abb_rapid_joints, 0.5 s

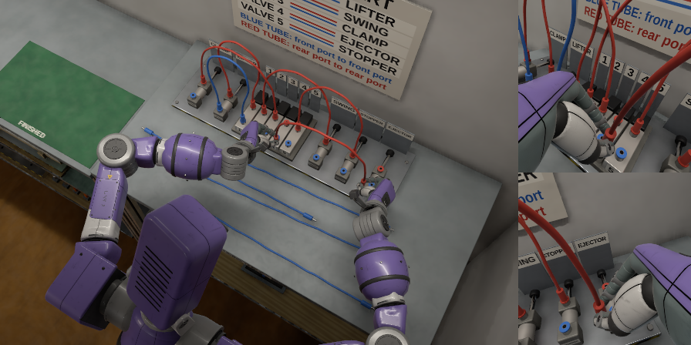R joints 128 58 -101 96 61 -38 99, 674 -214 135, 33 61 -72, 87 -49 -1, 1, tips 13 36 124, 16 59 126, 7 45 63, -10 43 56. L joints 125 33 -96 100 38 -75 144, 673 69 134, 53 -45 -71, -64 -77 1, 1, tips 11 -36 124, 16 -58 126, 6 -45 63, -10 -43 56. Torso joints 360. Base. Camera 16 -322 1482, 36 25 -90, 52 -86 -3
T_ROB_R: MoveAbsJ [128.4,57.9,-100.7,95.7,61.0,-37.9,99.4], vmax, fine, tool0;
T_ROB_R: g_MoveTo 1.3;
T_ROB_R: Set_thumb [12.8,35.5,124.3];
T_ROB_R: Set_index [16.2,58.7,126.5];
T_ROB_R: Set_middle [6.5,44.8,62.8];
T_ROB_R: Set_ring [-9.8,42.6,55.6];
T_ROB_L: MoveAbsJ [124.8,32.8,-96.0,100.3,37.6,-74.6,143.8], vmax, fine, tool0;
T_ROB_L: g_MoveTo 1.0;
T_ROB_L: Set_thumb [11.2,-35.7,124.0];
T_ROB_L: Set_index [15.7,-58.4,125.9];
T_ROB_L: Set_middle [6.2,-44.9,62.5];
T_ROB_L: Set_ring [-10.1,-43.2,55.6];
Set_torso [359.9];
Set_base [0.0,0.0,0.0];

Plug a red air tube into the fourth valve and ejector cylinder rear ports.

T_ROB_R: MoveAbsJ [128.1,51.3,-102.2,86.3,57.0,-40.2,106.8], vmax, fine, tool0;
T_ROB_R: g_MoveTo 0.0;
T_ROB_R: Set_thumb [15.3,48.5,120.3];
T_ROB_R: Set_index [18.0,45.4,122.2];
T_ROB_R: Set_ring [-9.8,42.3,55.8];
T_ROB_L: MoveAbsJ [123.7,21.2,-96.5,83.2,38.4,-85.2,152.0], vmax, fine, tool0;
T_ROB_L: g_MoveTo 0.0;
T_ROB_L: Set_thumb [15.5,-49.8,120.1];
T_ROB_L: Set_index [18.6,-44.7,121.1];
T_ROB_L: Set_middle [6.2,-44.9,63.0];
T_ROB_L: Set_ring [-10.1,-43.3,55.7];
Set_base [0.0,0.1,0.0];
